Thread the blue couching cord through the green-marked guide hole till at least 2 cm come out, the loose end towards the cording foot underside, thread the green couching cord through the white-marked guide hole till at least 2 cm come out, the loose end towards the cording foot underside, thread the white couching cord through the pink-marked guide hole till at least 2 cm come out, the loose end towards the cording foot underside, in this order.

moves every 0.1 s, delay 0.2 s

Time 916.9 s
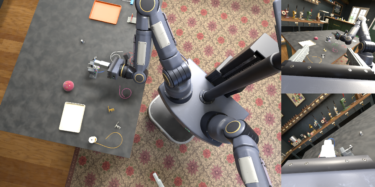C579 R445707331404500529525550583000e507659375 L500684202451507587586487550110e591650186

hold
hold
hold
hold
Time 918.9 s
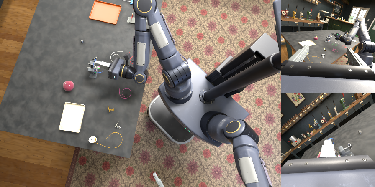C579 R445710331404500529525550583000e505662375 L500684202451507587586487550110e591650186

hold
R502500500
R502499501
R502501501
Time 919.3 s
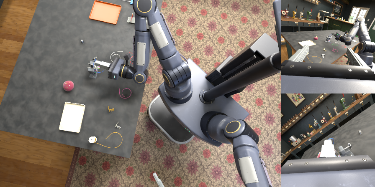C579 R445709331404500529525550583000e505662375 L500684202451507587586487550110e591650186

hold
hold
hold
hold
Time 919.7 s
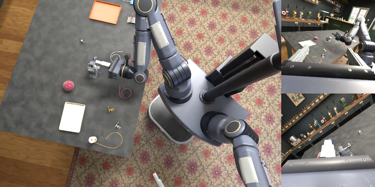C579 R445709331404500529525550583000e505661375 L500684202451507587586487550110e591650186

hold
hold
hold
hold
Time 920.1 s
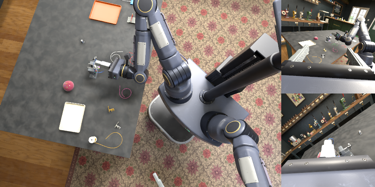C579 R445709331404500529525550583000e505661375 L500684202451507587586487550110e591650186

hold
hold
hold
hold
R501503500
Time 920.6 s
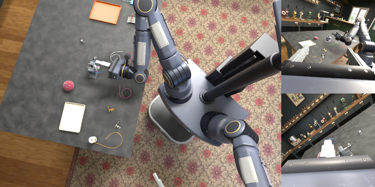C579 R445709331404500529525550583000e505661375 L500684202451507587586487550110e591650186

R501504500
R501504500
R501503500e500506504
R501504500e499510507
R501504500e499509506
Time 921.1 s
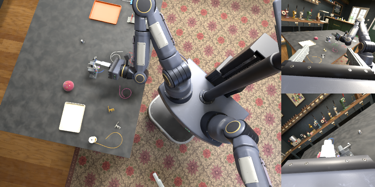C579 R445710331404500529525550583000e504664377 L500684201451507587586487550110e591650186

Re501504503
hold
hold
hold
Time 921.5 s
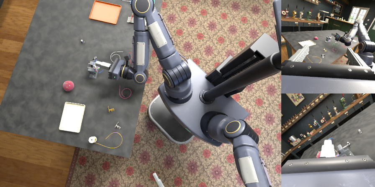C579 R445711331404500529525550583000e503668379 L500684202451507587586487550110e591650186

hold
R501506500
R501510500501500500500
R500511498505500499500
R500510497509500497500
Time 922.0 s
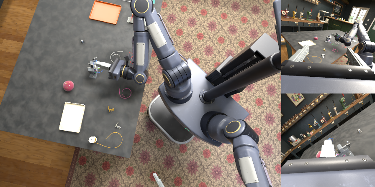C579 R445713331404500529525550583000e503669379 L500684201451507587586487550110e591650186

R500509497511500496500
R500507498512500497500
R500507498513500497500
R500507498513500496500
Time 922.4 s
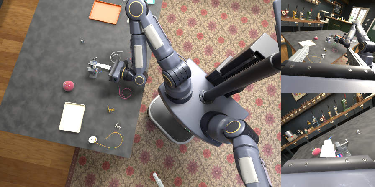C579 R445717330404500528527535590000e497671376 L500684202451507587586487550110e591650186

R500507499512500496500
R500507499512500496500
R501508500510500497500
R501508501507500498500
